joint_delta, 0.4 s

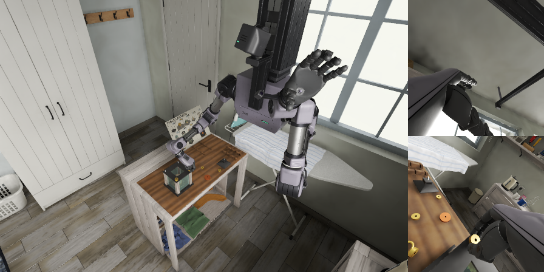R joints -14 30 95 63 -95 -113, 239 -360 177, 0 -1 -100, -41 91 0, 16, tips 15 30 124, 22 60 125, 5 61 125, -12 43 56, -28 40 51. L joints 65 18 125 150 55 -150, 512 331 1127, 86 44 25, 36 -18 -92, 96, tips 15 12 123, 26 -105 124, 5 -106 125, -16 -106 122, -40 -102 103. Torso joints 760. Base. Camera 979 482 1322, -58 -55 -61, -69 72 0

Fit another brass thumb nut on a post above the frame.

R369578571602825813485t503520493i499490496m500490496r500500500l500500500 L501500499500500500500 B500500500
